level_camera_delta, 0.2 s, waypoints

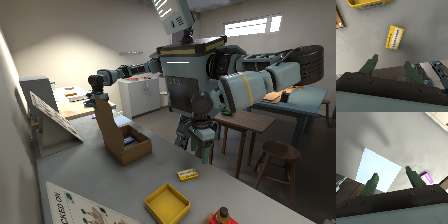R -473 356 996, -1 100 1, -100 -1 9, 74. L 107 367 491, 0 100 0, -34 0 94, 73. Base. Camera 455, -1 36 93, 100 4 0

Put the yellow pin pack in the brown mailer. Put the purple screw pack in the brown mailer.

R456504550501482500500 L500501500500500500500 B500500500
